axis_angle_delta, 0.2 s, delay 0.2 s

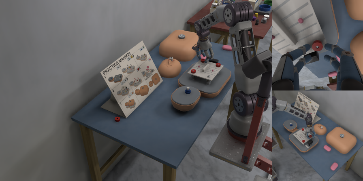R 704 -397 123, -8 -19 -98, 91 -42 1, 38, tips 19 -27 146, 18 27 147, -18 26 146, -18 -26 146. Base. Camera 129 1196 1108, 47 -65 -60, -83 -55 -5

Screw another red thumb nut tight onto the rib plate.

position: 1.3 0.0 0.0; rotation: 0.00 0.01 1.00 50.3; gripper: 3.8; thumb: 0.0 0.0 0.0; index: 0.0 0.1 0.0; middle: 0.0 0.0 0.0; ring: 0.0 0.0 0.0
base: 0.0 0.0 0.0
